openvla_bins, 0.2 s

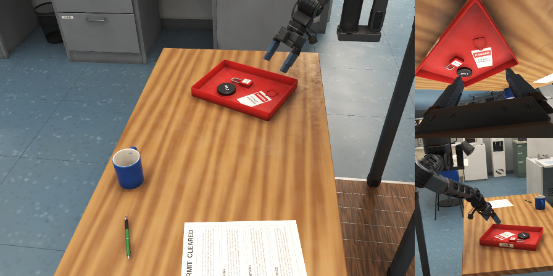R 247 -271 1465, -48 82 33, 46 55 -70, 94. Camera 872, -4 -77 -64

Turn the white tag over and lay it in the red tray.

done
